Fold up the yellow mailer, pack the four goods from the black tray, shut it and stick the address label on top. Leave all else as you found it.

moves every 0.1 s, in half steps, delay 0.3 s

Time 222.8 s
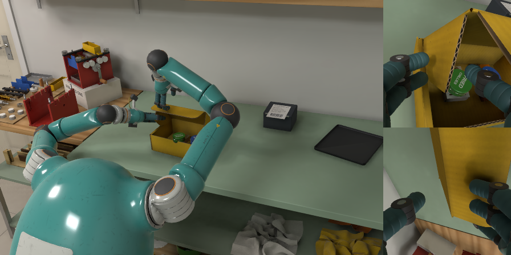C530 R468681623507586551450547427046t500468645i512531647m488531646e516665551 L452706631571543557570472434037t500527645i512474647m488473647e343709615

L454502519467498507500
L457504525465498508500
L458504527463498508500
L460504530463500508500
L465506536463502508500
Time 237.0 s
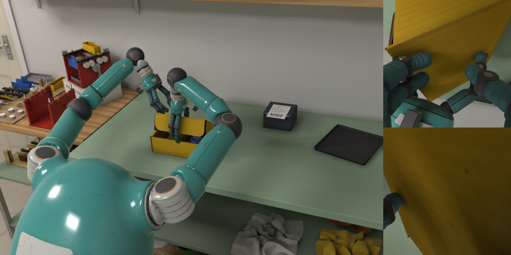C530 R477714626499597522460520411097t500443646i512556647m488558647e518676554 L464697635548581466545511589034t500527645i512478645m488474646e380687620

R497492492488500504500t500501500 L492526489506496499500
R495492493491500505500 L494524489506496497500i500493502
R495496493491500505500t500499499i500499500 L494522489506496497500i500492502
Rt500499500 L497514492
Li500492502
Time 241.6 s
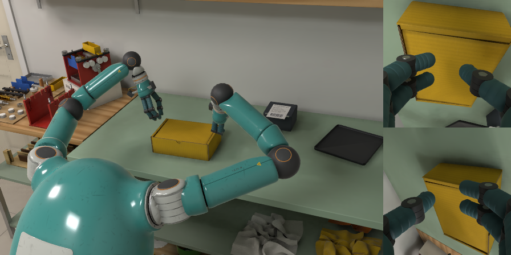C530 R516697597501579561458556428026t500478646i512521646m488521646e553677503 L453702638528594482529509595026t500522645i512479646m488479646e376681620

hold
R500500500
hold
hold
L502500500
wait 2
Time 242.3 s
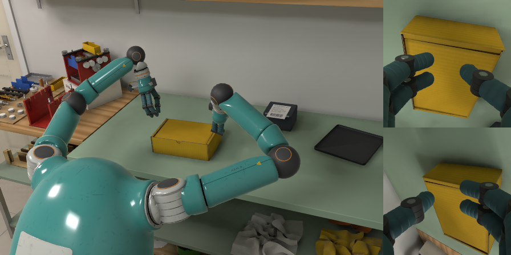C530 R516697597501579561458556428026t500478646i512521646m488521646e553676502 L452701639524596482529511595026t500522645i512479646m488479646e378679620

hold
R516502510502500498500
R536506523505502493500
R561512539508504489500
R577514551510504484500 L500500500
R586514555511504480500
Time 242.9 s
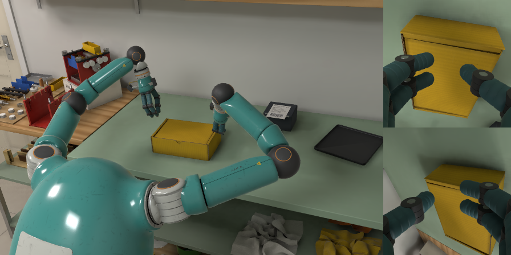C530 R519698599503578562459558429026t500478646i512521646m488521646e553677502 L452701639524596482529511595026t500522645i512479646m488479646e378679620

R590514559513506480500
R592514559513506480500
R594516558513504480500
R592514560513504480500
R590518559513506480500
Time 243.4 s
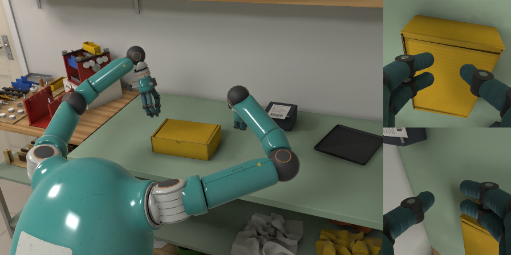C530 R543702614518570569467570437026t500478646i512521646m488521646e553682506 L452701638524596482529511595026t500522645i512479646m488479646e378679620

R578532557521506479500e498524514
R563548551529504479500e501536508
R538552539528502484500
R516544526525500490500
R502526512515500494500
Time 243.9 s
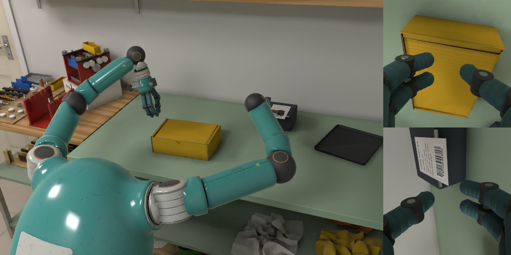C530 R565709630533553578480585451026t500478646i512521646m488521646e552689511 L452701639524596482529511595026t500522645i512479646m488479646e378679620

hold
hold
R500500500
R502502502t500502500i500497500m500498500
R508508515t500504499i500498500
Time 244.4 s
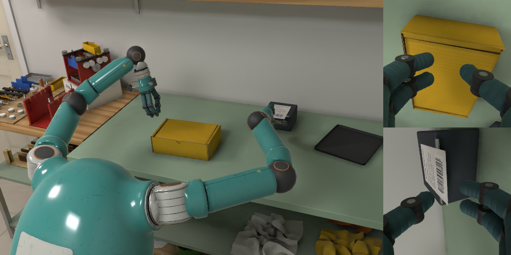C530 R567715633536542583484591461026t500478646i512521646m488521646e553695510 L452701638524596482529511595026t500522645i512479646m488479646e378679620

R514516528t500502500
R516518538t500503499i500499500m500498500 L500500500
R518518540t500499500i500501500m500501500
R516512536t500499500i500499500m500499500
R512506526t500499500
R506500515m500499500
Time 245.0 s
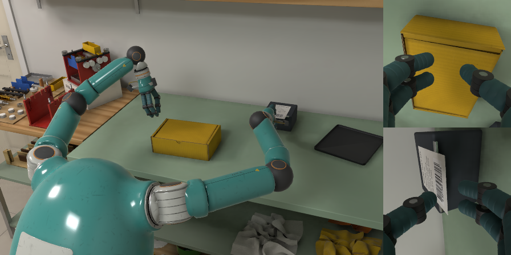C530 R570718640535542583484591461021t500481645i512519646m488519646e550698517 L452701638524596482529511595026t500522645i512479646m488479646e378679620

hold
hold
hold
Rt500502501i500498501m500498501
hold
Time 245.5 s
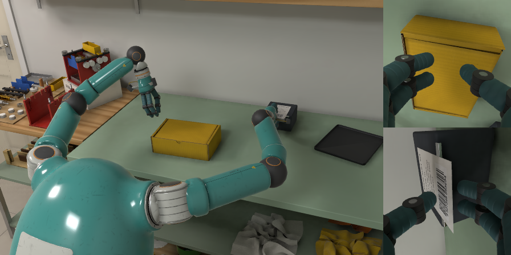C530 R572719644536542583484591461021t500480645i512518646m488518646e548699521 L452701638524596482529511595026t500522645i512479646m488479646e378679620

Rt500502501
Rt500502500i500498500m500498500
Rt500503500i500498500m500497500
Rt500503500i500497500
Rt500503500m500497500
Rt500504500i500497500m500497500
Rt500504499i500497499m500496499
Rt500504499i500497499m500496499
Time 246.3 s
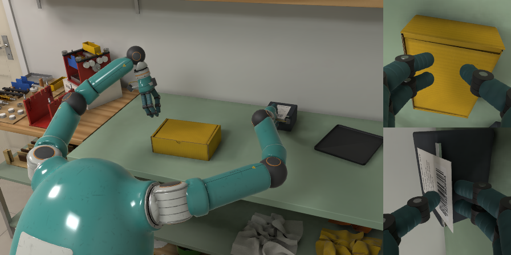C530 R572719644536542583484591461012t500485646i512514647m488514647e548699521 L452701638524596482529511595026t500522645i512479646m488479646e378679620

Rt500504499i500497499m500496499
Rt500504499i500497500m500496499
hold
Rt500503500i500497500m500497499
Rt500503500i500497499
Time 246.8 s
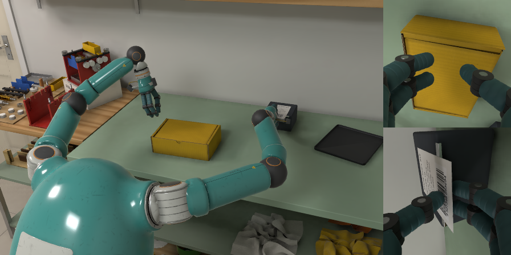C530 R572719644536542583484591461004t500489645i512510646m488509646e548699521 L452701638524596482529511595026t500522645i512479646m488479646e378679620

Ri500497499
Rt500505499
Rt500506498
R500502498t500507497
R496496486t500506497i500498499
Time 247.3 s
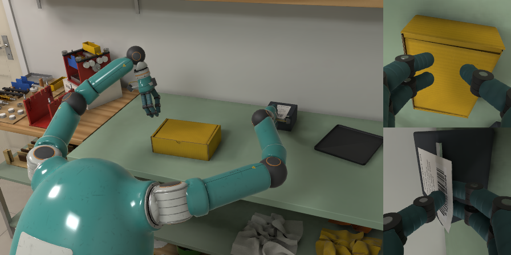C530 R572719644536542583484591461000t500490646i512507646m488507646e548699521 L452701638524596482529511595026t500522645i512479646m488479646e378679620

R489490471i500496498m500498499
R483480458502500500500i500496498m500496499
R478468453t500505497
R474464451504498499500t500504498i500496499e518476447
R468458452506492499500t500503498m500496498e517472443
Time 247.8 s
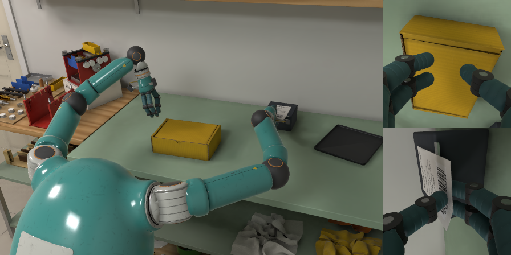C530 R570717639536542584485591461000t500493645i512507646m488507646e551698516 L452701639524596482529511595026t500522645i512479646m488479646e378679620

R458464462506480497500e513474451
R445476474502470498500
R439484487500464498500
R440494493498462500500 L500502502500498502500
R441492495498462500500 L500500500
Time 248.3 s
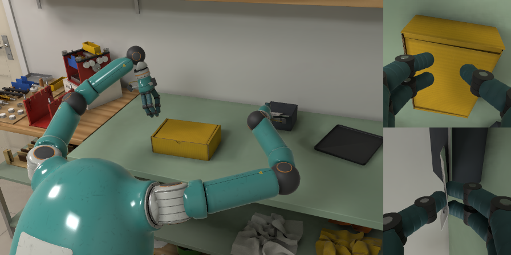C530 R560708628525538589491593463000t500492645i512506646m488506645e554691503 L452701638524596482529510595026t500522645i512479646m488479646e378679620

R443492495498462498500 L500500500500500500500
R441492497498462498500 L500500500
R443494497498462500500
R443494497498462500500
R441494495498462498500
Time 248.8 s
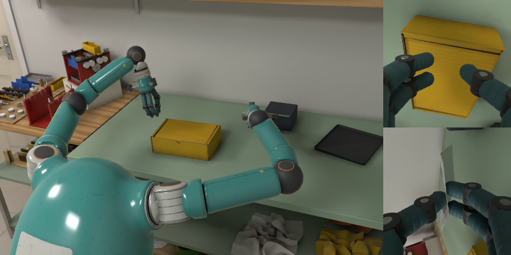C530 R543706627494540592505592461000t500492645i512505646m488506645e555687500 L452701639523596482528511595026t500522645i512479646m488479646e378679620

R439492495498460498500
R439492497498460498500
R441492497498460500500
R441494497498462500500
R441494497498462498500
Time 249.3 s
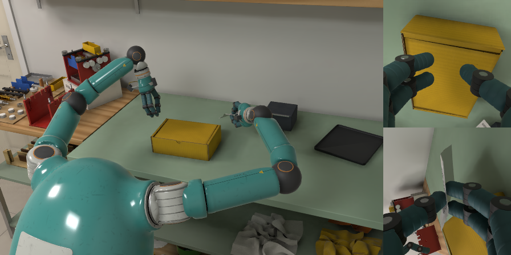C530 R527704626463542583519591463000t500492645i512505646m488506645e554691504 L452701638523596482528511595026t500522645i512479646m488479646e378679620

R441492497498462498500
R441492497498462498500
R441494499498462498500
R441492499498462500500e478500552
R441494499498462500500 L504502499
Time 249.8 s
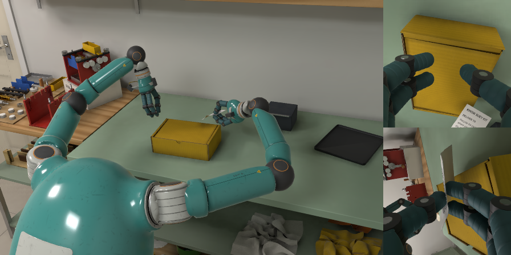C530 R510702625437544564532590469000t500492645i512505646m488506645e551696515 L452701638523596482528511595026t500522645i512479646m488479646e378679620

R441494499498464498500 L521506493
R443500499497466496500 L542510483
R461528498497474494500e480498529 L565518476e543482491
R483554497496484490500e487514520 L579522472
R501556496494494489500 L573518474502500502500
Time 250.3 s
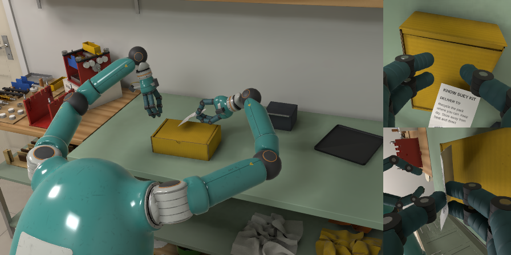C530 R494701624420546538542589480000t500492645i512505646m488506645e543696530 L456702637523596482528511595026t500522645i512479646m488479646e382679619

R508542497495498491500 L555514479
R508524497 L529508489
hold
R500500500
hold
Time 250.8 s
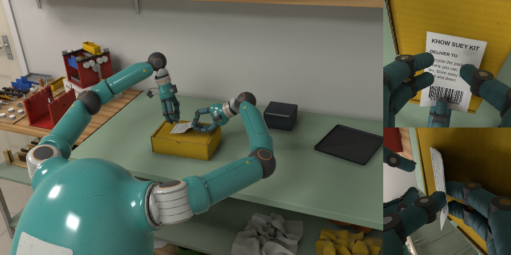C530 R493713623421553530550585480000t500492645i512505646m488506645e542699533 L472707631522596483528510595026t500522645i512479646m488479646e394677616

L500504500
L502516500
L504528499
L504534499
L504534499
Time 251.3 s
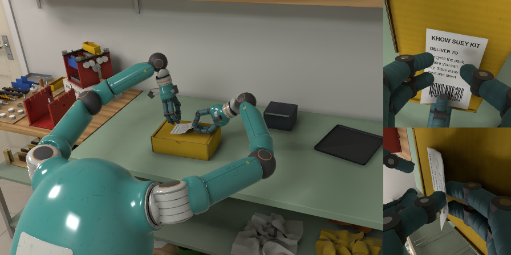C530 R493713623421554530550584480000t500492645i512505646m488506645e542699533 L472708631522596483528510595026t500522645i512479646m488479646e394678616

L502530500
L500524500
hold
hold
Lt500502501
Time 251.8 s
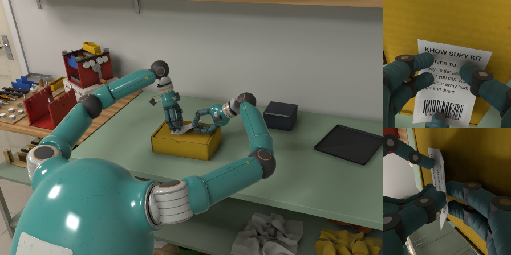C530 R492713623421554530550584480000t500492645i512506646m488506645e542698533 L473715631523596484528509595025t500521645i512479646m488479646e393681617

hold
Rt500501500i500501500m500501500 L498514498t500503502
Ri500501500m500501500
Rt500499500
Rt500498500i500502500m500501500 Lt500503502
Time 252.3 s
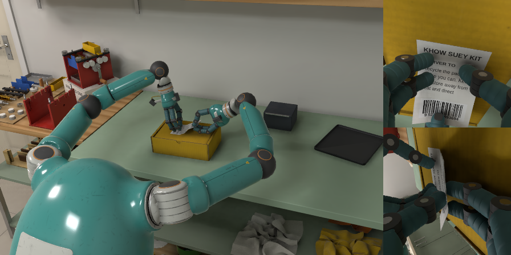C530 R492713623421553530550584480000t500492645i512506646m488506645e542699533 L473715631523596484529508595025t500521644i512479646m488479646e392681617

Rt500496500i500503500m500503500
Rt500495500i500505500m500504500
Ri500507500m500506500 Lt500504502
Rt500497500i500507500 L500516500
Ri500507501m500503501
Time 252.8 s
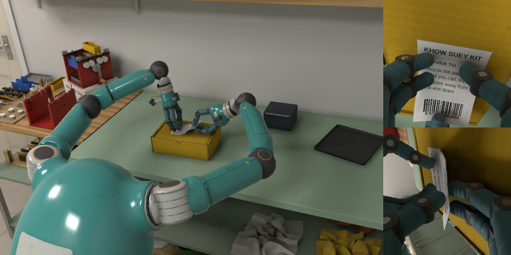C530 R492713623421553530550584480004t500488645i512509646m488510646e542699533 L473715631524596485529508595025t500521645i512479646m488479646e392681617

Rt500498501m500502501 Lt500505502
R504500499i500504501
R512494496t500499500
R525486492m500499500
R552474482500502500500i500501500 Lt500506502
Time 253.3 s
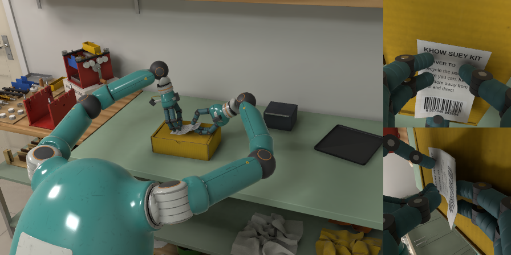C530 R492712623421553530550585481014t500485646i512515646m488515647e542698533 L473715631523596485529508595025t500521645i512479646m488479646e392681617

R573464472498504500500i500498500m500497498
R572466471490512502500i500497500
R557474473480520503500 Lt500508502
R539484478477524506500
R529488481475526506500 L502514500t500509502
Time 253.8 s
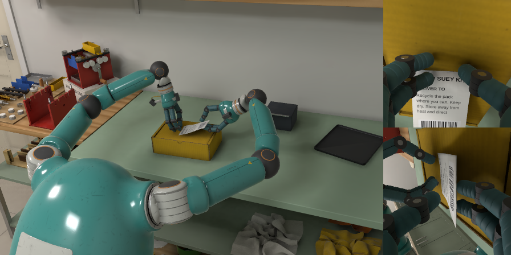C530 R505706618422554532548584476014t500484645i512517647m488514646e545695527 L473715631523596484529509595025t500520645i512479646m488479646e392682617

R526492484473528506500 L514514496t500509503
R524490486475528506500 L527514492
R526492486475526506500 L538514486t500509503
R526494484475526506500 L544516483
R526492484475528506500m500501500 L544516483
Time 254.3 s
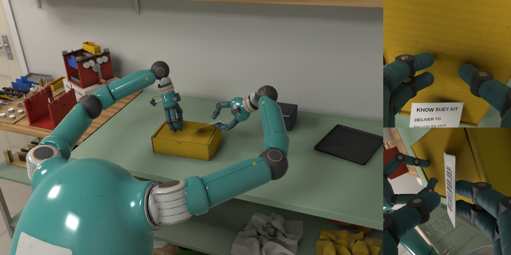C530 R514702612428558538534577446013t500484645i512515647m488514646e549690519 L475715630523596484528509596026t500522645i512479646m488479646e395681617

R526490484475528506500 L544516483
R526492484475528506500 L546516483
R526494484472526504500m500501501 L546516483
R526492484474526504500 L544516483
R526492486475528506500 L538518484t500506502
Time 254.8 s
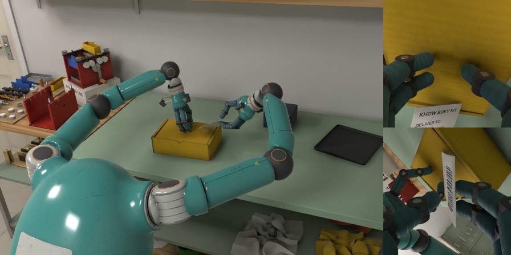C530 R520700608435563542513563424014t500484645i512515647m488514646e551685513 L486715626523596485528508596028t500523646i512479646m488479646e405680612

R526492486475528506500 L525518490
R526492486475528506500m500499500 Lt500505502
R526492484475528506500e500476488
R526492484475526506500
R524492486475526506500 Lt500505502
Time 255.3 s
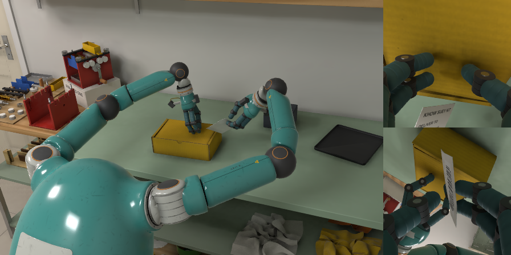C530 R527697603442570542488543411014t500484645i512515647m488515647e552680509 L492715624523596485528508596028t500523646i512479646m488479646e412679609

R522494488479524505500
R515496494486514502500m500500499
Lt500505502
hold
hold
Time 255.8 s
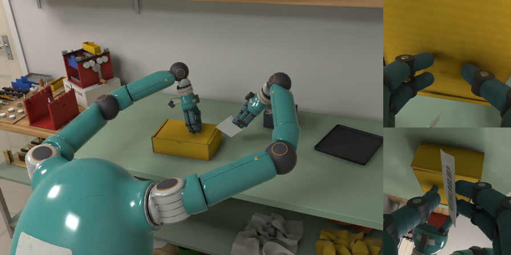C530 R533695599448576539467524409014t500484645i512515647m488514647e552676507 L492715624523596485528508596027t500523646i512479646m488479646e411679609

L505516495
hold
Rm500500501 Lt500504501
R503502504
hold
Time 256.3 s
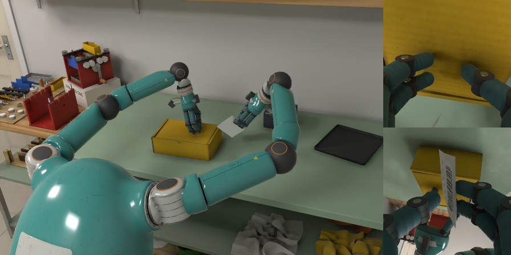C530 R533695599448576539467524409014t500484645i512515647m488514646e551676507 L492715624523596485528508596027t500523646i512479646m488479646e411679609

hold
Lt500503502
hold
hold
Rt500497501i500503500m500504500 L503496495t500507502i500496500m500496500
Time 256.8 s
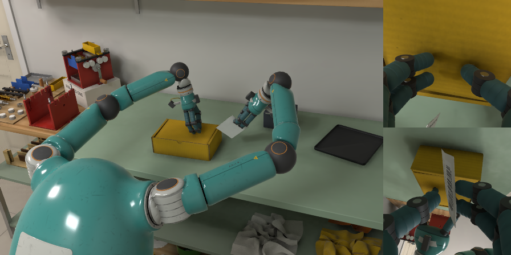C530 R533695599448576539467524409014t500484645i512515647m488515647e551676508 L492715624523596485528508596027t500523645i512479646m488479646e412679609

Rt500488500i500511499m500514499 L499474496t500518501i500488500m500487500
Rt500480500i500519499m500525498 L472454504501504496500t500524499i500481500m500481500
Rt500477500i500523500m500532498 L437448514507504491500t500514498
Rm500529497 L406454523510506488500t500505499
Rm500521497 L393462527514508488500
L387468528514508488500
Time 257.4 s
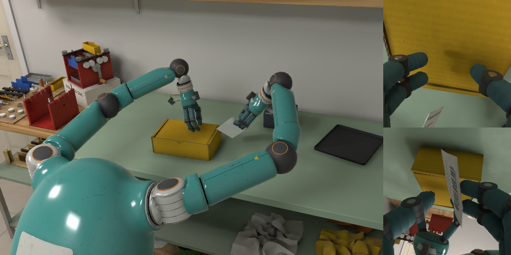C530 R534696599448576539467524409041t500471646i512527646m488530646e551676508 L489708624524596486530507595058t500541646i512466647m488466647e405676612

Rm500504500 L387468526514508488500
Rm500499501 L387468526514510488500
Rm500495502 L387468526514510488500
Rm500492502 L389470525514508488500
Rm500491502 L396472524513508490500
